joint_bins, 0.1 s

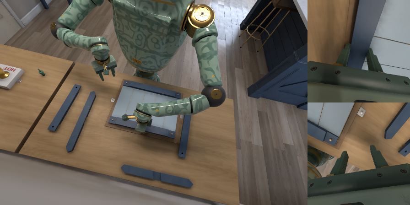R joints 54 31 -72 129 110 -135 78, 304 -99 128, 1 0 -100, 87 -50 1, 56. L joints 68 41 -92 97 94 -88 10, 439 203 35, 1 0 -100, -97 -26 -1, 40. Torso joints 413. Base. Camera 654 300 794, -45 -13 -89, -46 88 10

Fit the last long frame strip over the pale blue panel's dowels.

128 128 128 128 128 128 128 129 128 128 128 128 128 128 128 129 128 128 128 128
